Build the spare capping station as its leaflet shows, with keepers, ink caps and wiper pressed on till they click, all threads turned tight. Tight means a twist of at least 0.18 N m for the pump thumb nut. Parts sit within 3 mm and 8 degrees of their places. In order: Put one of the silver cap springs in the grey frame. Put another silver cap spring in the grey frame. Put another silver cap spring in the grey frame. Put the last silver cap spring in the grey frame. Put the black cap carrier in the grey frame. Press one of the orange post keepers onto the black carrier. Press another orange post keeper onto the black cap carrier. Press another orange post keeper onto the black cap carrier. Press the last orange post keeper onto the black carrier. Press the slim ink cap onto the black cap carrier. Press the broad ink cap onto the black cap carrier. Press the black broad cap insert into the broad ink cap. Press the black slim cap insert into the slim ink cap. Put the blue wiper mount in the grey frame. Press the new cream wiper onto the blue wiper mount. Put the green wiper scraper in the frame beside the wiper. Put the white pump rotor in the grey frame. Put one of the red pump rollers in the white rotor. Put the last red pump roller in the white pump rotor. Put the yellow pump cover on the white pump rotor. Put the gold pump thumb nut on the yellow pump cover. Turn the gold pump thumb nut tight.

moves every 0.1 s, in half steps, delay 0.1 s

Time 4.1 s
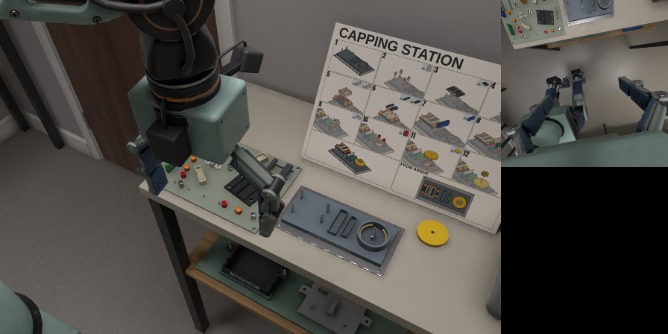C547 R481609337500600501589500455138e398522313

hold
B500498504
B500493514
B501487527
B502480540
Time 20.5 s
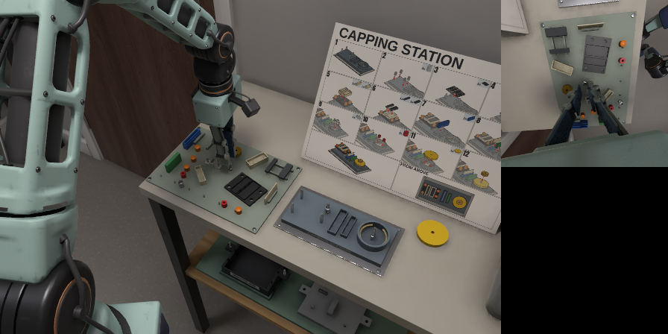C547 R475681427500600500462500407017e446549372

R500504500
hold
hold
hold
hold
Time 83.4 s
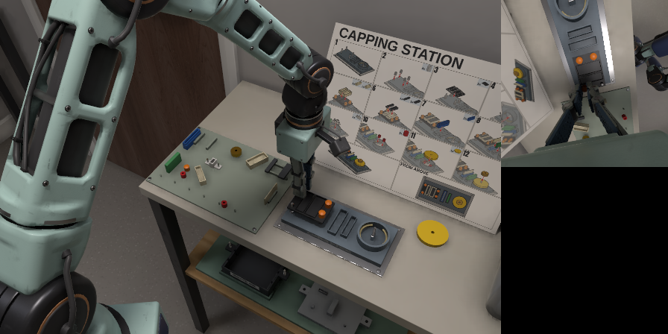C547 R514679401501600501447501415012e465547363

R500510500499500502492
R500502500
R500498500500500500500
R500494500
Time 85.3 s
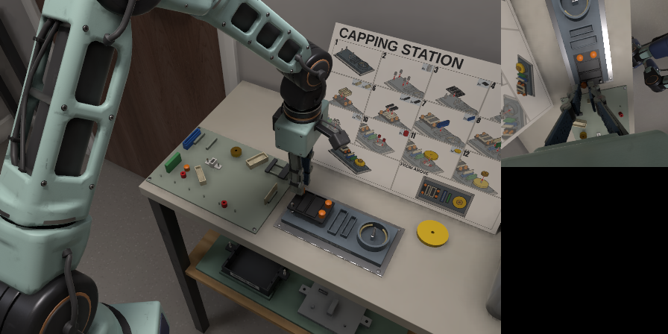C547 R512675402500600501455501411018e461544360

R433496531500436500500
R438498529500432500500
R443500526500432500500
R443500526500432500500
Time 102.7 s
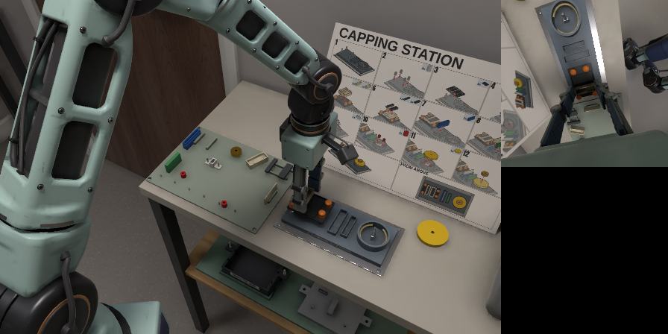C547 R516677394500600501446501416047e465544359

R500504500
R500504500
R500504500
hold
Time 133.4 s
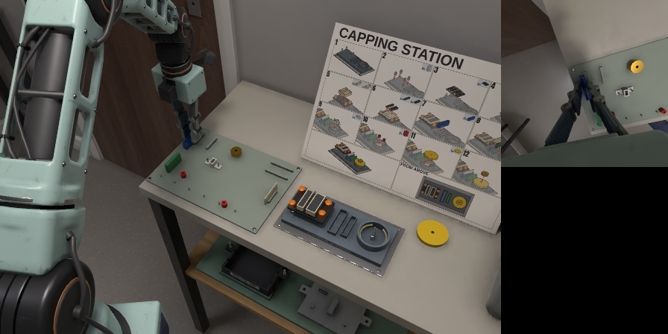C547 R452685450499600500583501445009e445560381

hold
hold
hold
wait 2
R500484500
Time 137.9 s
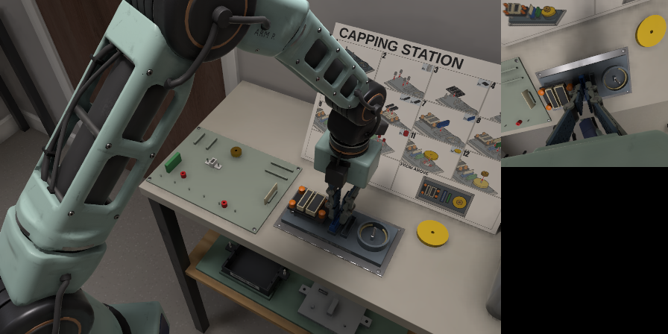C547 R530681385500600500584501446008e483548346

hold
R500504500
R500508500
R500508500
R500504500
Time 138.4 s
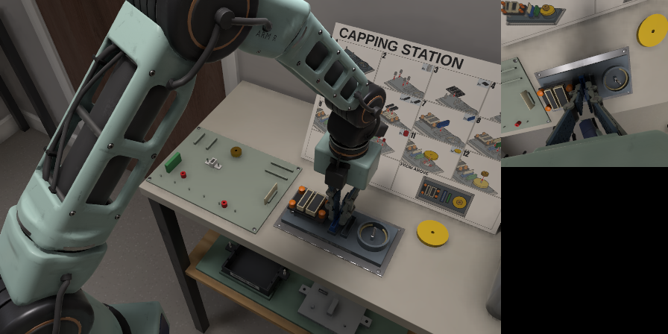C547 R530682385499600500584501446008e484548347

R500502500
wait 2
R500502500500498500510
R500502500500498500504
hold
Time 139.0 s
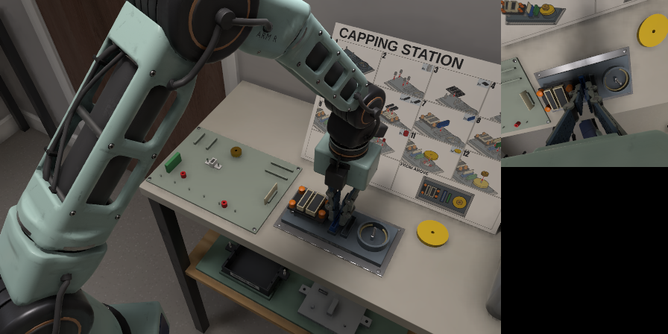C547 R530682385500600500585500447013e484548347

hold
hold
hold
R500482500
R498464501500504500500
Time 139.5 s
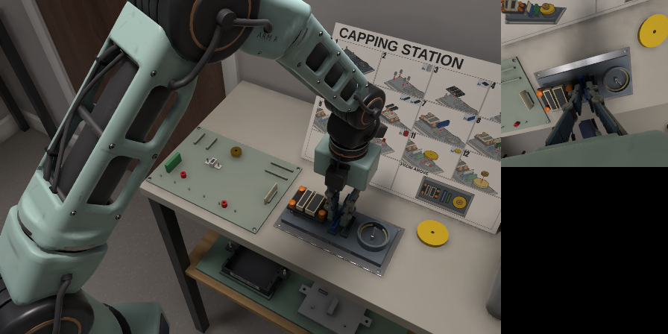C547 R530682385499600500585501447012e483548346

R482458512500522500500
R465468521499542502500
R455480529500556500500
R453490528500562500540
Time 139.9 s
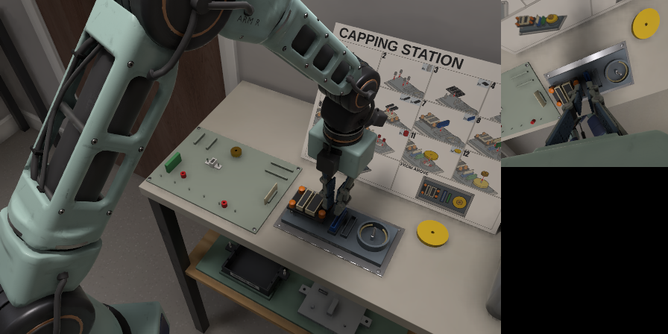C547 R525674389499600501571501430012e475543348

R455498529500564500540
R459500528500564500540
R461500527500566500538e472496519
R460500526500566500500
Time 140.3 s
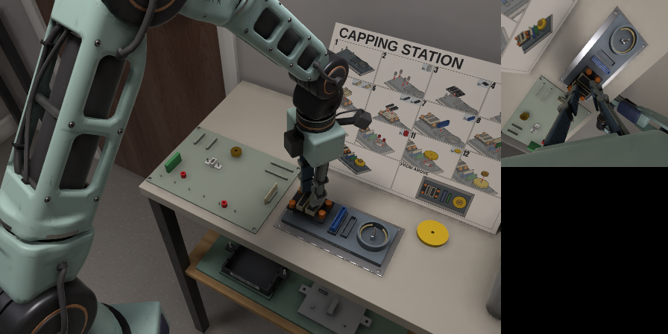C547 R516673395500600501529501404039e468542353

R458500526499566502500
R457502528499566502500
R457504528500564500500
R455508529500564500500
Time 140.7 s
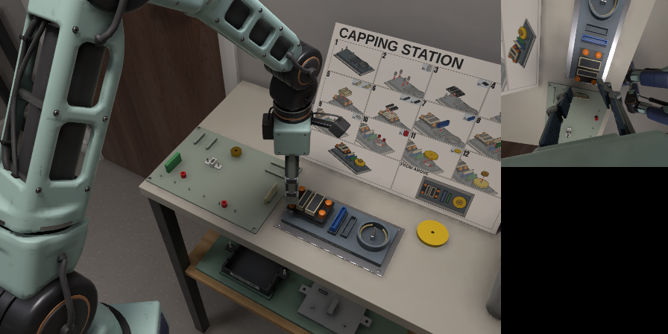C547 R506674400500600500479500402058e460542358

R460516524500556500500
R468524518500544500500
R482524512500524500500
R495520505
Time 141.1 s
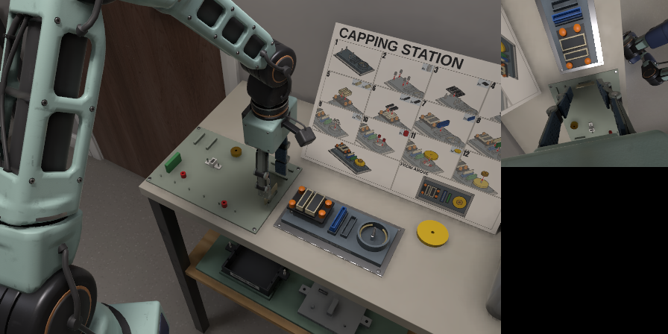C547 R498678405500600500445500417058e455544363

R500514500
R501508498
R500504500
hold
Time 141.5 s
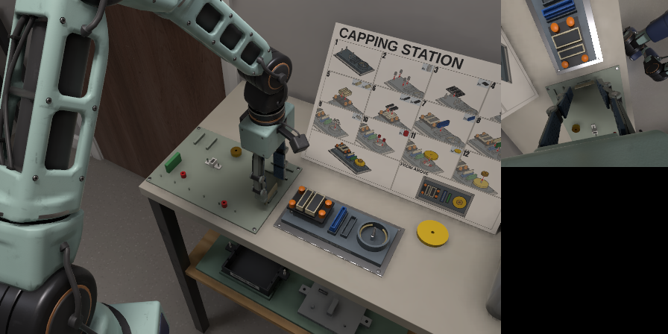C547 R498680405500600500444500417058e455545364

hold
hold
hold
R500510500
R500518500
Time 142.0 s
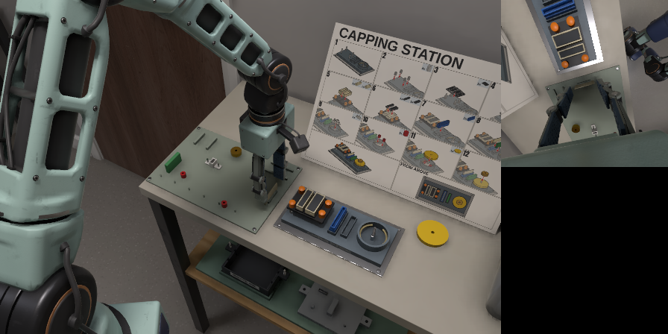C547 R498681405500600500444500417058e456545365

R500518500
R500514500
R500510500
R500508500
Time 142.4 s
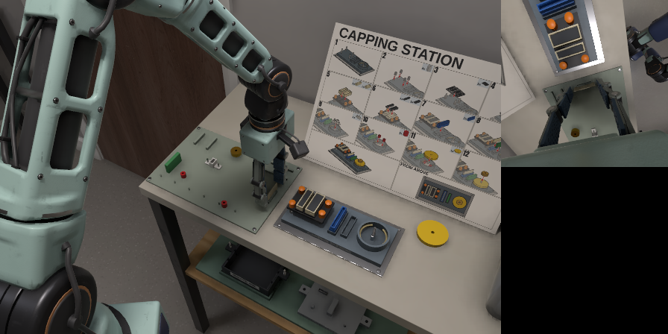C547 R498684405500600500444500417058e457547366

hold
hold
R500500500502500501484
hold
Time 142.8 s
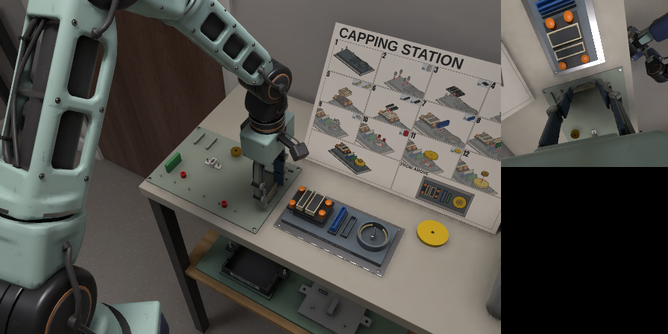C547 R498685405500600501444501417057e457547366

hold
hold
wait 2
R500500500500500500490
hold
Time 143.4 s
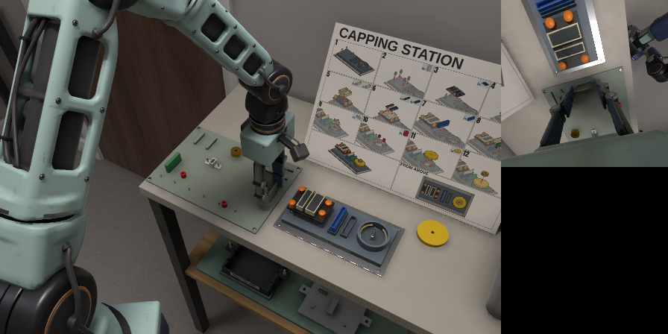C547 R498685405500600501444501417049e457547366

hold
hold
hold
R500482500
R502464499
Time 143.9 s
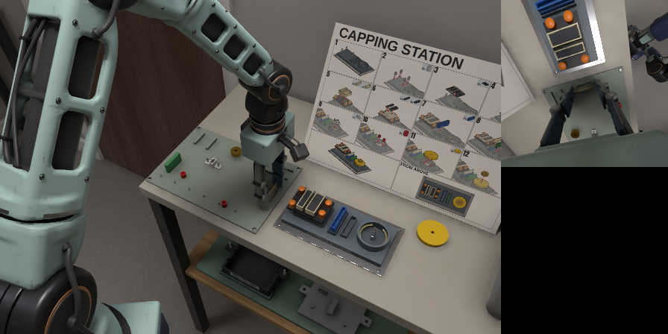C547 R498685405500600501444501417049e457546365

R515446490
R533440478
R558452464498498499500
R575472452
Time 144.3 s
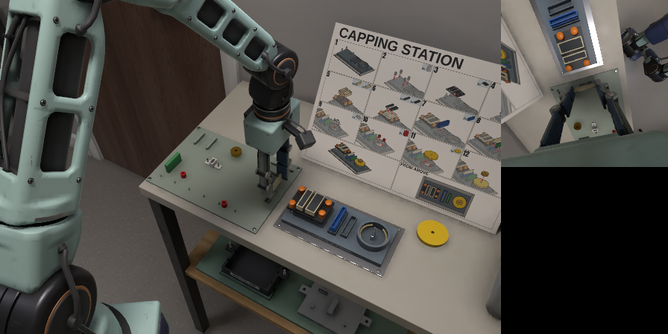C547 R503673402500600502444501417049e457541359

R583490448499498502500
R583498446500496500500
R574502452
R563506459
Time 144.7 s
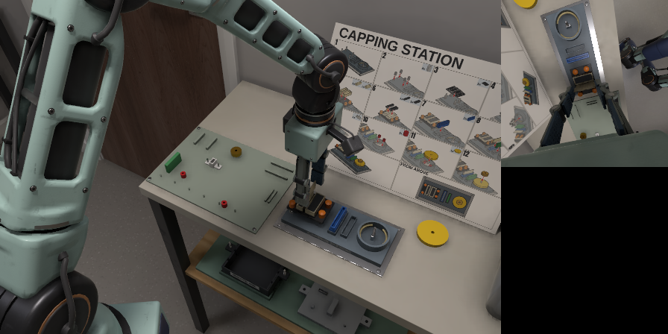C547 R521671391500600501446501416049e466543355

R548514470
R533520480
R515520490
R503518497
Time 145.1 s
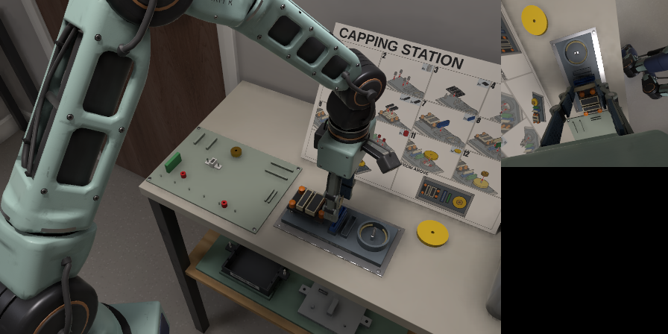C547 R531674385500600501446501416049e472546355

R500510500
R500506500
hold
hold
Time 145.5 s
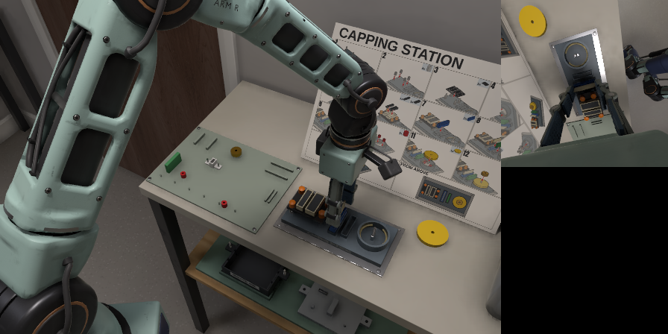C547 R531676385500600501446501416049e472546356

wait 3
R500504500499498502500
R500508500
R500510500502500501500
R500506500
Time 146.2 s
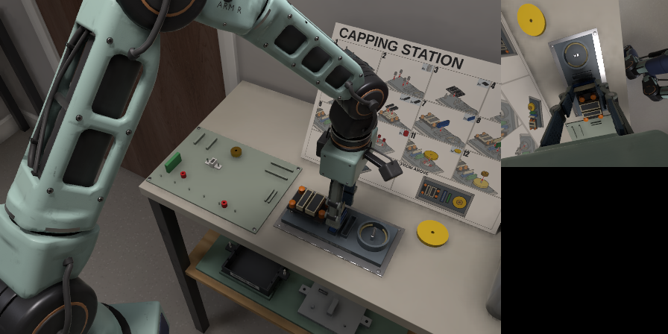C547 R531677385499600501447500415049e473547356

hold
hold
R499502502
R499498502
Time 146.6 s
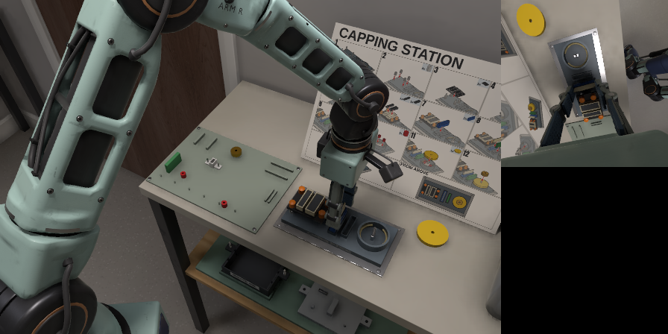C547 R531677385499600501447501415049e473547356

R499496502
R498494499
hold
hold
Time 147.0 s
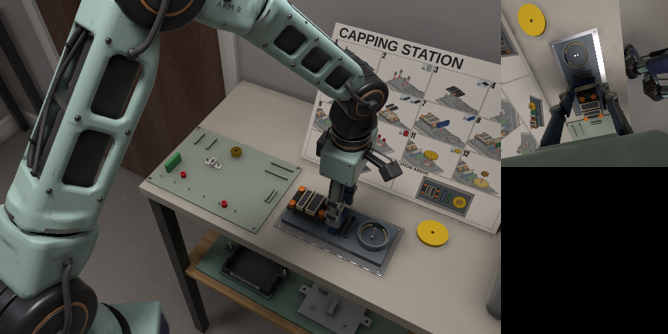C547 R531676385500600502447501415049e473546355

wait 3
R502502501
R501506502
R499506502
R500504500
R500504500
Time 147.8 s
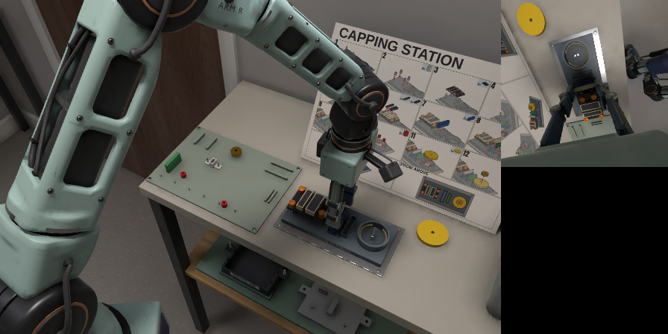C547 R531677385500600501447501415049e473547356

R500506500
hold
hold
hold
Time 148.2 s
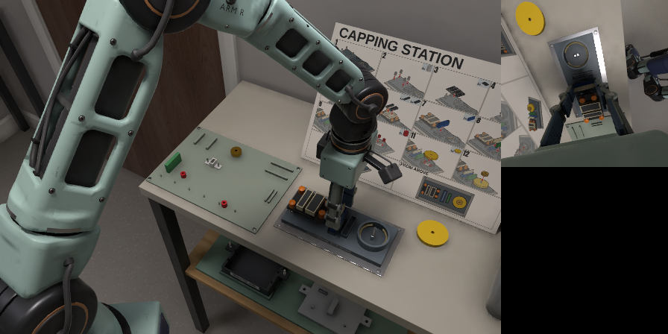C547 R531678385500600501447501415049e474547356

R500504500
R500510500
R500512500
R500516500
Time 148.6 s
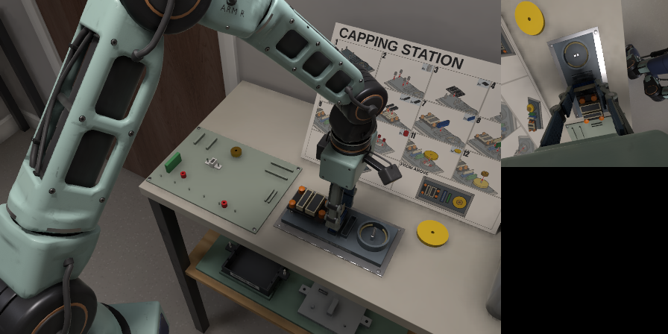C547 R531679385500600502447501415049e474548356

R500520500
R500522500
R500522500
hold
R500514500
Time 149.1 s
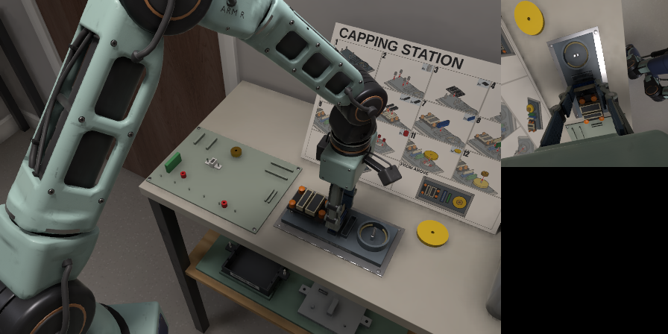C547 R531679385500600502447501415049e474548357

R500506500
R500498500
R500492500
R500492500
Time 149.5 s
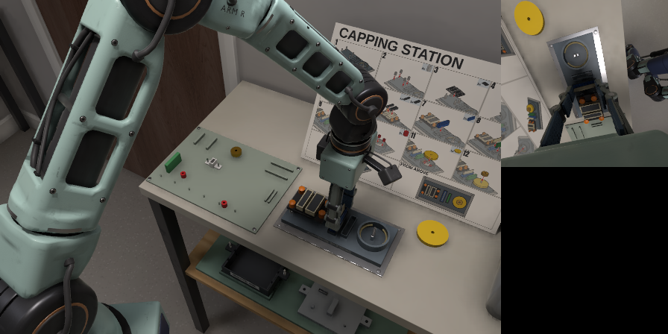C547 R531678385499600501447501415049e474548356

hold
hold
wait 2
R500504500
R500508500
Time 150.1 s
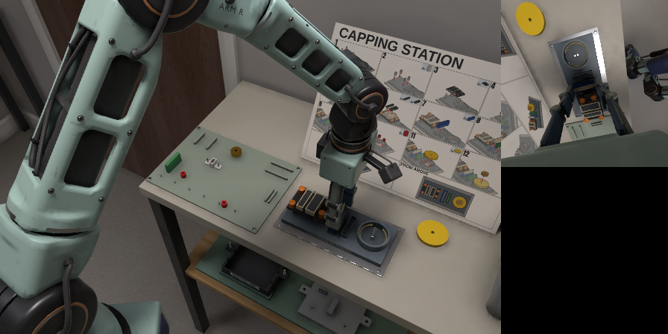C547 R531678385500600502447501415049e474547356

R500508500
R500504500500500500510
R500502500500500500506
hold
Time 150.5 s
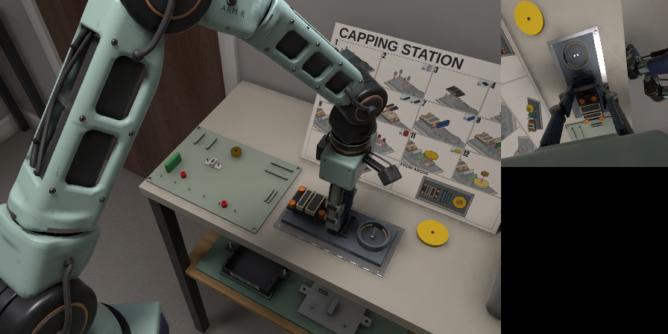C547 R531679385500600501447501415055e474548357

hold
hold
hold
R498486501
R493472504
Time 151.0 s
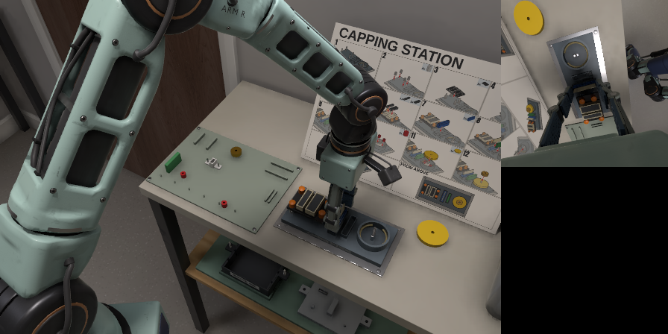C547 R531678385499600501447501415055e473547356

R469472516
R441482532
R424490541498500499500
R415496545
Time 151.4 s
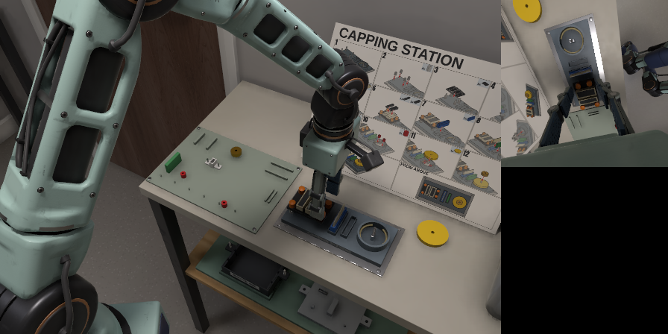C547 R519673391500600501447501415055e465543357

R412500546
R412500548
R414500547
R412500546
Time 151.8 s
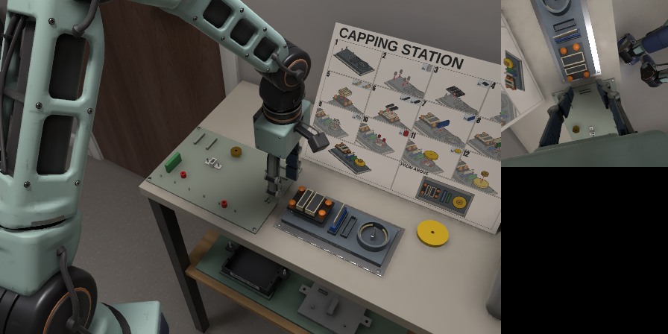C547 R500673401500600501447501415055e454541359

R412500548
R412500548500502500500
R415500545
R415500545e465500507
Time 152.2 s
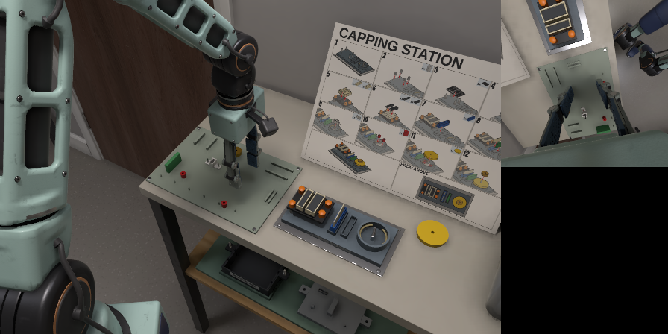C547 R480673411500600501446501416055e443540362

R412500546
R414500549
R414500547
R414500547
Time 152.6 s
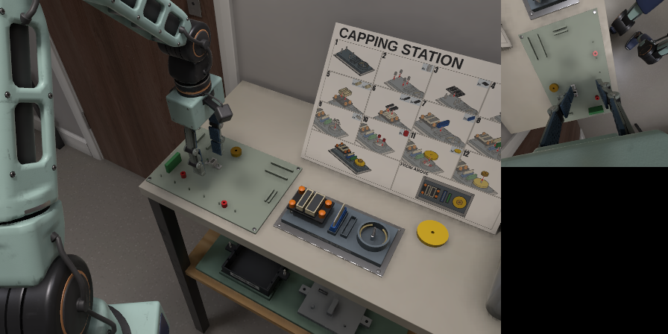C547 R461673421500600500446501416055e434541364

R422502541
R432506535
R449512527
R466518520
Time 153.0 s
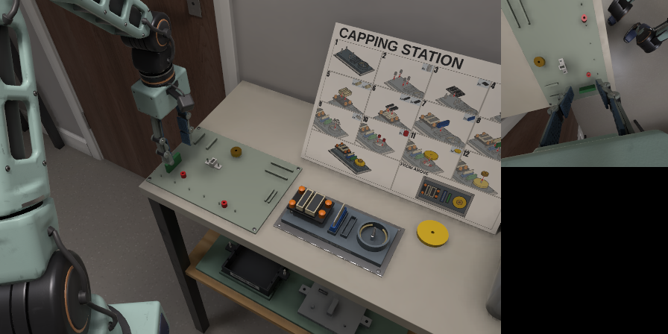C547 R446675429500600500446500416055e427544368

R480518511
R493518502
R500514500502502501500
R502510501
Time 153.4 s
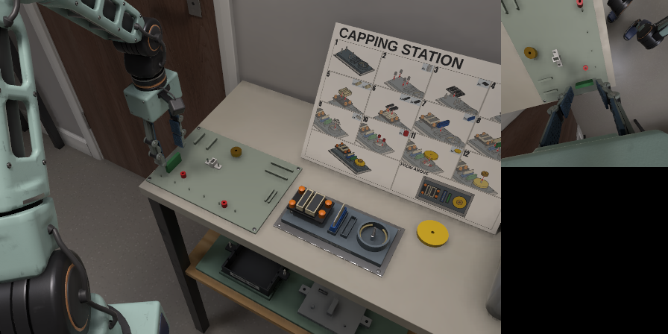C547 R444678430500600501446501416055e426546370

hold
hold
hold
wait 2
R500510500
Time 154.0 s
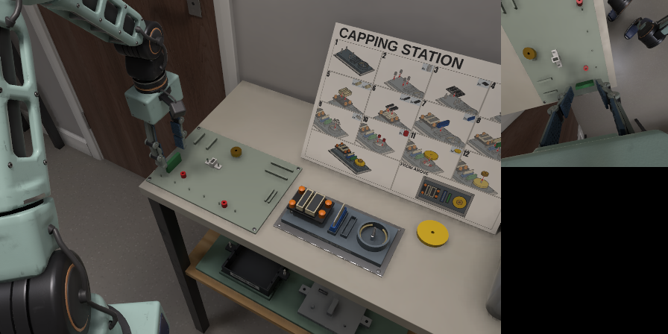C547 R444679430500600501445501416055e426547370

R500518500
R500518500
R500514500
R500510500
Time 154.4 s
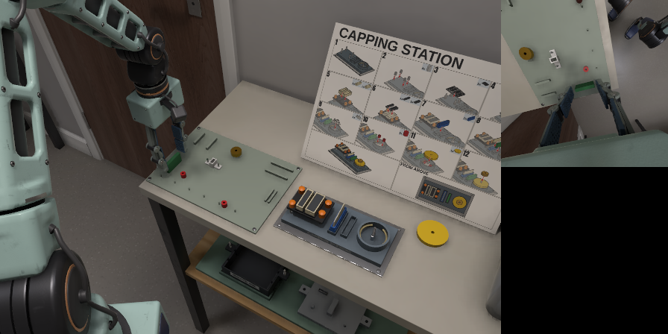C547 R444683430500600501445501416055e426548372

R500508500
hold
hold
R500500500500500500484
